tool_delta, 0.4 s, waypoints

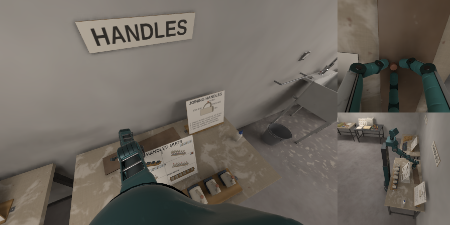R -278 862 338, -7 99 10, -3 -11 99, 27, tips 0 -21 153, 19 11 153, -19 11 152. Base. Head -22 48. Camera 892, 0 74 67, 100 0 0

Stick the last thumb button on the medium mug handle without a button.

R500500501500500500484t500509500i491495500m507496500
